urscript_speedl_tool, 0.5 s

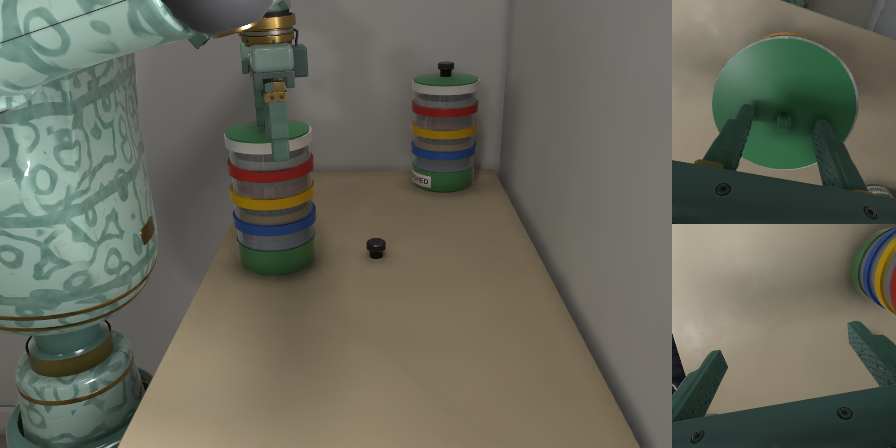R -85 226 800, 1 100 0, -17 0 98, 110. L -121 244 1009, 0 100 0, 0 0 100, 54. Base. Camera 1324, -1 40 92, 100 4 0

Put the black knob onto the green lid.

speedl(in_tool([0.000, 0.000, 0.000, 0.00, 0.00, 0.00]), a=5) # right
rq_move(1) # right
speedl(in_tool([-0.090, -0.001, -0.098, 0.00, 0.00, -0.17]), a=5) # left
rq_move(131) # left
set_base([0.000, 0.000, 0.000])
